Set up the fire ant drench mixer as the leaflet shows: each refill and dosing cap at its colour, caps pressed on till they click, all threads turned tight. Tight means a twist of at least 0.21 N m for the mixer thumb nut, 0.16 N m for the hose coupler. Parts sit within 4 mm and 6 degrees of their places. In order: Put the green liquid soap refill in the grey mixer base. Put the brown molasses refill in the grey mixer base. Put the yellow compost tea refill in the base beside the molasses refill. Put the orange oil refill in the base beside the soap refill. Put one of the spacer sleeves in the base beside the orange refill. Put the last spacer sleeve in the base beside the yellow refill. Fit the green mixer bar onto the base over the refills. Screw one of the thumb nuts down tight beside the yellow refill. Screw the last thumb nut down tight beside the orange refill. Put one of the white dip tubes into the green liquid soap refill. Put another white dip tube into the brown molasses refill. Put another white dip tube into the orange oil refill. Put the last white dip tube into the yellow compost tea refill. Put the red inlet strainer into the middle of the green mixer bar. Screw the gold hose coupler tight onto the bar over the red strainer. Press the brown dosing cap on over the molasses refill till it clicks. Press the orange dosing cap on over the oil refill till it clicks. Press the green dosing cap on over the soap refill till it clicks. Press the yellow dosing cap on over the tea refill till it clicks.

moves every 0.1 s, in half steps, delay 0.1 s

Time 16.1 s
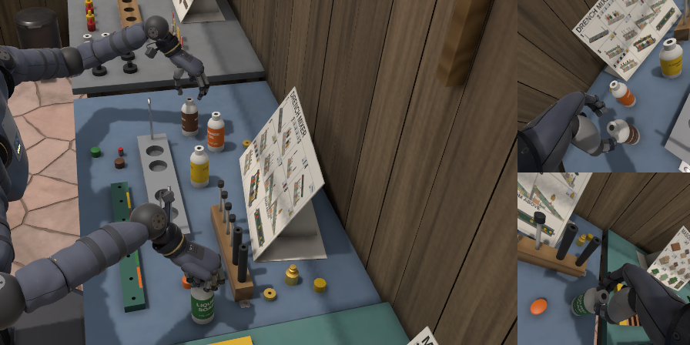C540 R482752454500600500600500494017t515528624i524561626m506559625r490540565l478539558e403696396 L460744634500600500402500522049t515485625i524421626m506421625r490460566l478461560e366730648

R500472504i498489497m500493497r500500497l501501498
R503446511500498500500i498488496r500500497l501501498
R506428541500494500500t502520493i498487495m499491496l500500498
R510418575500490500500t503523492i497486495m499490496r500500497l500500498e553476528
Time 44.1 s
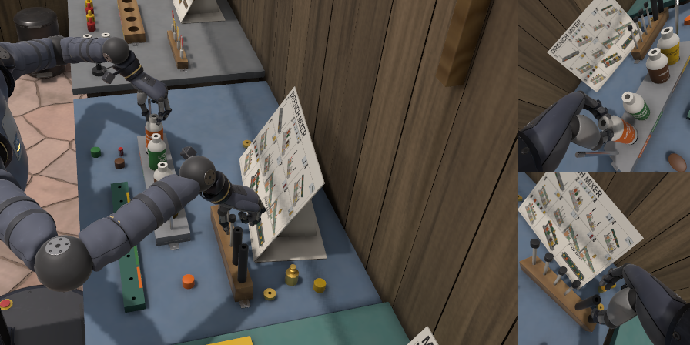C540 R501736486500600500589500546045t515516624i523577626m506577626r490540566l478539559e427691413 L436745598500600500403500522016t516470624i524439626m506439625r490457556l478458550e355724654

L498510499
L500508500
L500508500
L500510500t502477492
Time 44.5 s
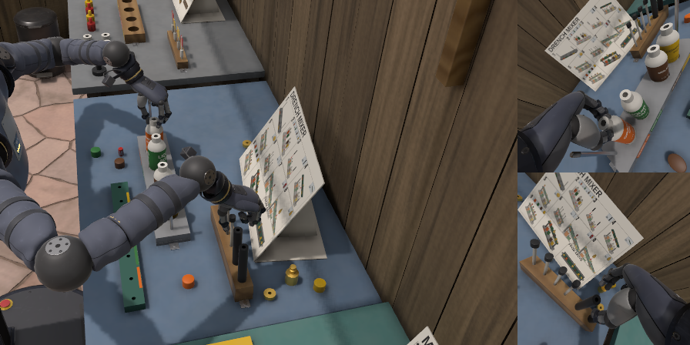C540 R501736486500600500589500546045t515516624i523577626m506577626r490540566l478539559e427691413 L436748598500600500403500522016t516470624i524439626m506439625r490457556l478458550e354725654

L498508499
hold
hold
hold
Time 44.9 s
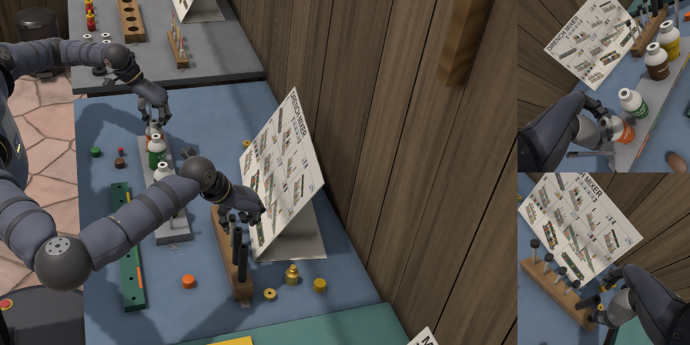C540 R501736485500600500589500546045t515516624i523577626m506577626r490540566l478539559e427691413 L436749598500600500402500522016t515470624i524439626m506439625r490457556l478458550e354725654

R500516500t500505500i500493500m500494500
R500532500
R501540498t500505500i500493500m500494500
R501540498t500504500i500493500m500494500
